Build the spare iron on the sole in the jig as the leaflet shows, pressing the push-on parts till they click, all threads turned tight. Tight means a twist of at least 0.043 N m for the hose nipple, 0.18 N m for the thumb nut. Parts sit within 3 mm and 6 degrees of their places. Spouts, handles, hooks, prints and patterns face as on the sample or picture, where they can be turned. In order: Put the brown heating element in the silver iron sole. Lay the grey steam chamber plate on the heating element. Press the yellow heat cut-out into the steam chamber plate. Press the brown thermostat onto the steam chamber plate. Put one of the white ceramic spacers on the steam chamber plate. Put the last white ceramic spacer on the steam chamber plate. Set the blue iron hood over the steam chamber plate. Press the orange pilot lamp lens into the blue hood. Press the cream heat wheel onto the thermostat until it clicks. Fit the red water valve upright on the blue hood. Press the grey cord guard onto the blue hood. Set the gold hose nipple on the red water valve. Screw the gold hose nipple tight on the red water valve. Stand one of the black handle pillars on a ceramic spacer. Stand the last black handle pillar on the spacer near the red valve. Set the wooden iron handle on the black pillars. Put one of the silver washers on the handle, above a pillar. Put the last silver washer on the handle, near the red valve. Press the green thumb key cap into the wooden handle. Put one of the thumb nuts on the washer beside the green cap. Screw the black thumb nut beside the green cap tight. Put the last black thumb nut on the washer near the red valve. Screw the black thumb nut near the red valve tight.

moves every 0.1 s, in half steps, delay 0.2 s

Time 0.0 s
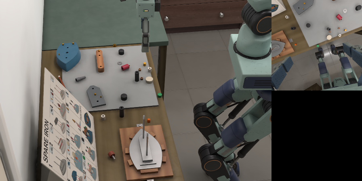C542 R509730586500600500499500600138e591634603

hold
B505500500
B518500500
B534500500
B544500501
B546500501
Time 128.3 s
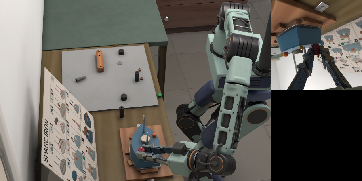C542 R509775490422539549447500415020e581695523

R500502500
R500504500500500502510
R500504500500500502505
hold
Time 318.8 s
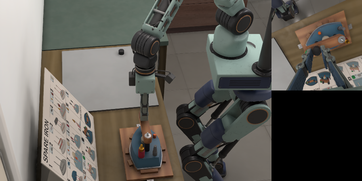C542 R508757519500600499502499400025e553645580

R500500500500506500500
R500500500500544500500
R500500500500584500500
R500500500500602498500
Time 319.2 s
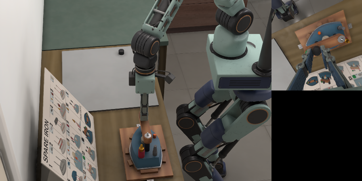C542 R508757519500600499489499401024e554644580

R500500500500604498500
R500500500502606498500
R500500500502606500500
R500500500502604498500
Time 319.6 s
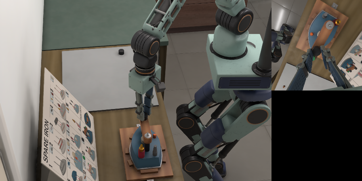C542 R508757519500600499422499437024e557644577

R500500500502604498500e520500480
R500500500500606498500
R500500500500606498500
R500500500502604498500
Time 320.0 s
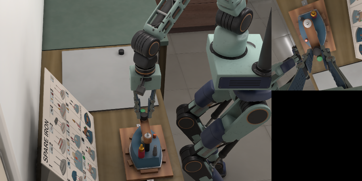C542 R508757519500600499401500511024e561644573

R500500500502606498500
R500498500500606500500
R500498500500606500500
R500498500500606500500
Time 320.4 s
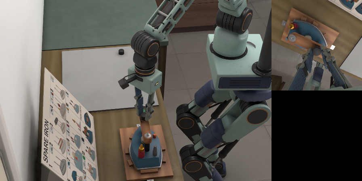C542 R508757519500600500437500578024e564644570

R500498500500604500500
R500498500500606500500e520504478
R500498500500608500500
R500498500500606500500
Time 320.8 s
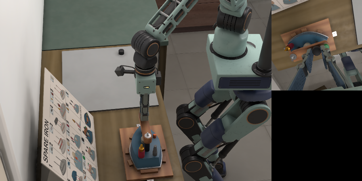C542 R508758519500600500512500599024e568645566

R500498500500604498500
R500498500500604498500
R500498500502606500500
R500498500502606500500
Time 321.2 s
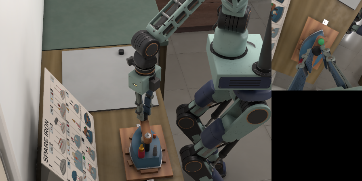C542 R508758519500600499579500561024e571646563

R500498500500606500500e522512474
R500498500500606498500
R500498500500606498500
R500498500500604500500
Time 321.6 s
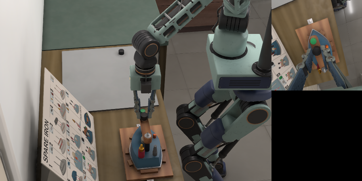C542 R508758519500600499599500486024e576648558

R500498500500598500500
R500498500500562500500
hold
hold
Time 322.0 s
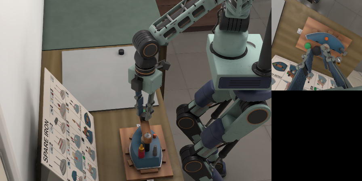C542 R508758519500600499570500429024e579650554

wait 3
R500496500
hold
hold
R500496500500500500510
R500496500500500500508
hold
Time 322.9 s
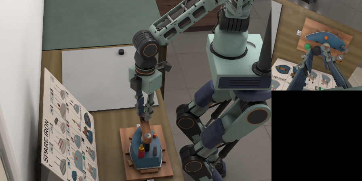C542 R508757519500600499570500428025e579650554

hold
R500502500502478500500
R500502500500436500500
R500500500500404500500
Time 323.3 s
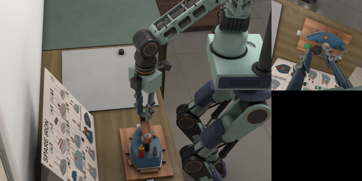C542 R508757519500600500574500433033e579650554

R500498502500394500500
R500500500500394500500e484492520
R500500500500394500500
R500500498500392500500
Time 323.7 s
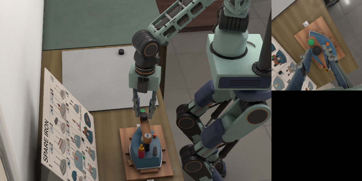C542 R507757519500600500600500500033e575648559

R500498500498394500500
R500500500498396500500
R500500500500396500500
R500500500500394500500
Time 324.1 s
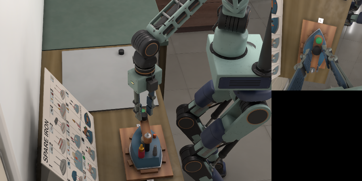C542 R508757519500600499570500572033e571646564

R500500500500396500500
R500500500500394500500
R500500500498394500500e487496513
R500500500498396500500
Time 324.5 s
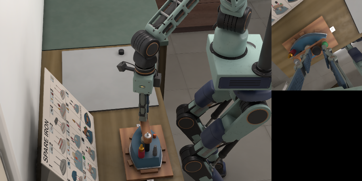C542 R508757519500600500498500600033e567645567

R500500500500392502500
R500500500500394502500
R500500500500394500500
R500500500500394500500
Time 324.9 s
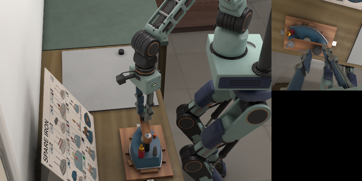C542 R507757519500600500427500569033e564644571

R500500500500394500500
R500498500500394500500
R500500500498396500500
R500500500498396500500e489500511
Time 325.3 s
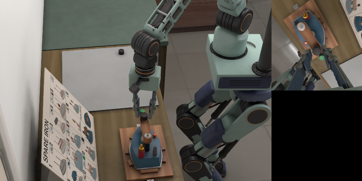C542 R507757519500600500400500496033e560644574

R500500500500396500500
R502500500500394500500
R500500500500392502500
R500500500498394502500
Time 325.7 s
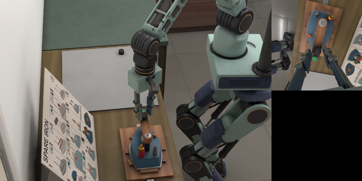C542 R508757519500600500432500427033e557644577

R500500500498396500500
R500500500500418500500
R500500500500460500500
R500500500500490500500
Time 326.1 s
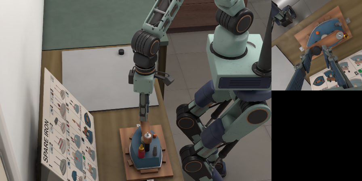C542 R507757519500600499498499400033e553644581

hold
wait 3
R500502500
hold
hold
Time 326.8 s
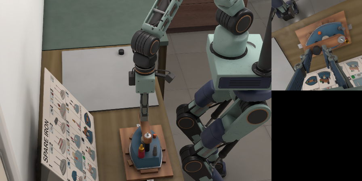C542 R507757519500600499503499400033e553645581

hold
R500500500500500500483
hold
hold
hold
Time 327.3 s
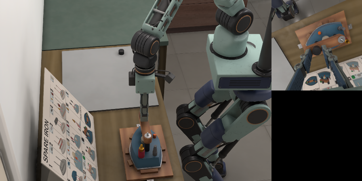C542 R507757519500600499503499400025e553645581

hold
hold
R500500500500524500500
R500500500500566500500
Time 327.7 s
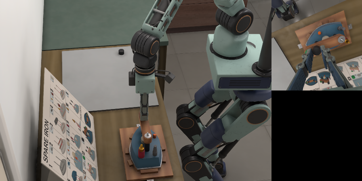C542 R507757519500600499503499400024e553645581

R500500500500596500500
R500500500500606498500
R500500500500606498500
R500500500502604498500e520500478
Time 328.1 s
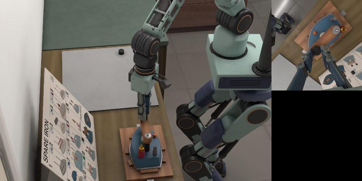C542 R507757519500600499444499417024e556644578

R500500500502606498500
R500500500502606498500
R500500500502604498500
R500500500502604498500
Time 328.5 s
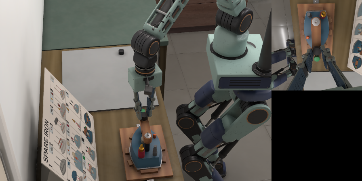C542 R507757519500600499402500481024e560644575

R500500500502606498500
R500500500500606498500
R500500500500606498500
R500500500500606498500
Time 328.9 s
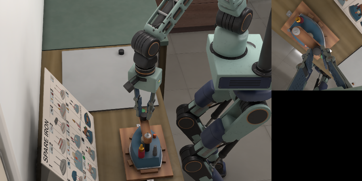C542 R508757519500600500417500556024e563644571

R500500500500604500500
R500500500500604500500e520502480
R500500500500608500500
R500500500500608500500
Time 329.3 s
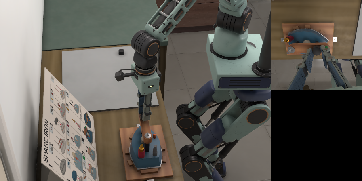C542 R508757519500600500481500598024e566644568

R500500500500604500500
R500500500500604498500
R500500500500606498500
R500500500502604500500
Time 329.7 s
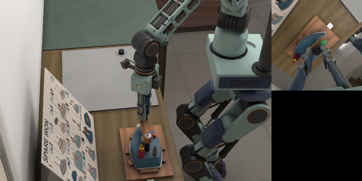C542 R508757519500600499558500582024e570645564

R500500500502606500500e524510474
R500500500502606500500
R500500500500606498500
R500500500500606498500
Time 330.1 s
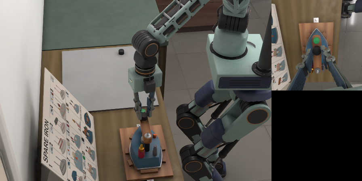C542 R508757519500600499599500517024e574647559

R500500500502604498500
R500500500502606498500
R500500500500582500500
R500500500500540500500
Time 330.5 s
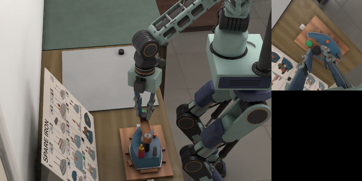C542 R508757519500600500581500441024e578650554

hold
hold
R500498500500498500510
R500498500500498500508
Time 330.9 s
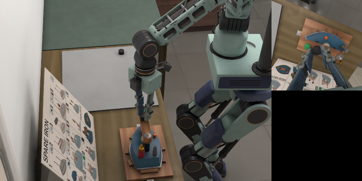C542 R508757519500600500569500428024e579650553

R500500500500500500500
hold
R500500500500492500500
R500500502500456500500
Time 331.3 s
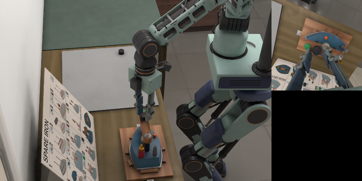C542 R508757519500600500570500428033e579650553

R500500500500418500500e487492515
R500500500500398500500
R500500500500394500500
R500500500498392500500
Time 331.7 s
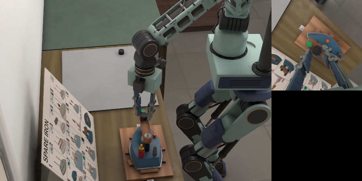C542 R508757519500600500596500471033e577649556

R500500500498394500500
R500498500500394500500
R500500500500394500500
R500500500498394500500
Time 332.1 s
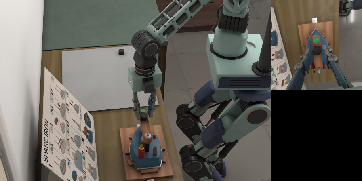C542 R508757519500600500587500548033e572646562

R500500500498394500500
R500500500500396502500e489496513
R500500500500394502500
R502500500500394500500
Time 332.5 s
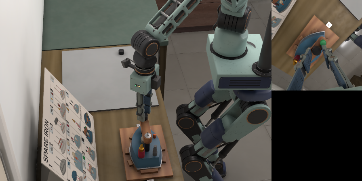C542 R507757519500600500527500596033e568645566

R500500500500394500500
R500500500500396500500
R500500500500396500500
R498500500500396500500
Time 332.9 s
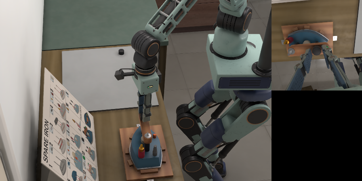C542 R508757519500600500450500587033e565644569

R498500500498396500500
R500500500498394500500e489498513
R500500500500394500500
R502500500500394502500
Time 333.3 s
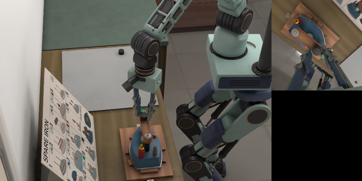C542 R507757519500600499404500526033e561644573

R500500500500394500500
R500498500500396500500
R500500500500396500500
R500500500498394500500
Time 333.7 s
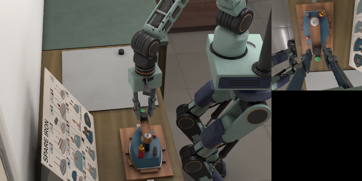C542 R508757519500600500413500450033e558644576

R500500500498394500500
R500500500498394502500
R500500500500402502500e489502511
R500500500500438500500
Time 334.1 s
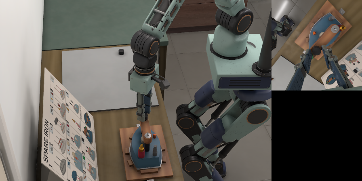C542 R508757519500600499475499403033e554644580

hold
hold
hold
R500500500500500500483
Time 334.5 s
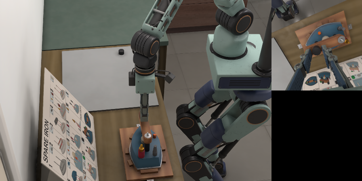C542 R508757519500600499502499400033e553645581

hold
hold
hold
hold
R500500500
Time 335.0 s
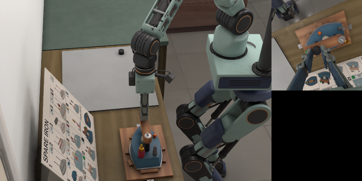C542 R508757519500600499503499400025e553645581

R500500500500524500500
R500500500500566500500
R500500500500596500500
R500500500502606500500
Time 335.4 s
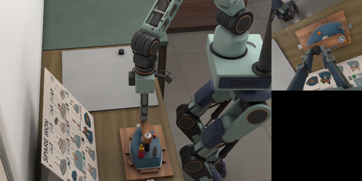C542 R508757519500600499490499401024e554644580

R500500500502606498500
R500500500500604498500
R500500500502606498500
R500500500502608498500e520500478
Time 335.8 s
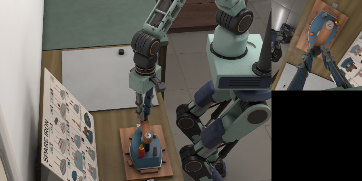C542 R508757519500600499423499437024e558644577

R500500500502606498500
R500500500502604498500
R500500500502604498500
R500500500500608498500
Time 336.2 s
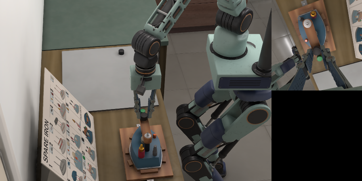C542 R508757519499600499400499510024e562644573

R500500500500608498500
R500500500500606498500
R500500500500606498500
R500500500498606498500
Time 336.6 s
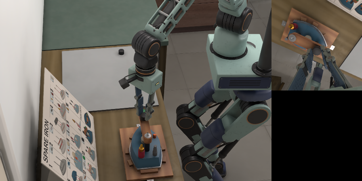C542 R507757519499600500437500578024e565644570

R500500500498604498500e518504482
R500500500500606498500
R500500500500606500500
R500500500500606500500
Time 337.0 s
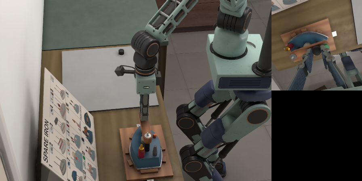C542 R507757519500600500511500599024e568645565

R500500500500606500500
R500500500500604500500
R500500500500608500500
R500500500502608500500
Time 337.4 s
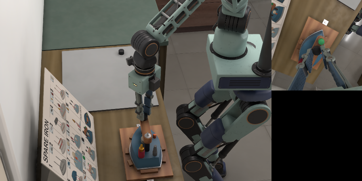C542 R507757519500600499578500562024e572646562

R500500500502608500500e523512472
R498500500500608500500
R498500500500610500500
R498500500500608500500
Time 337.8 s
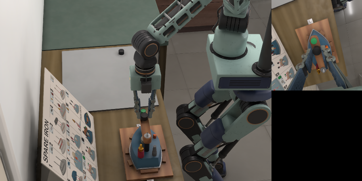C542 R508757519501600500599499488026e576648557

R498500498500584500500
R498500498500544502500
R498500500
hold
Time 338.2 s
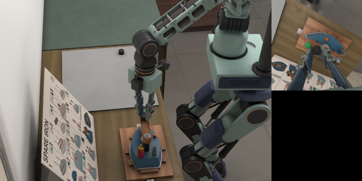C542 R508757519500600499571499430025e579650554

hold
R498500502500502500510
R498500502500502500508
R500500500
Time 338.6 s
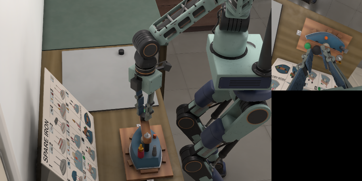C542 R508757519500600499570499429027e579650554

hold
R502496500
R500484500
R500468502
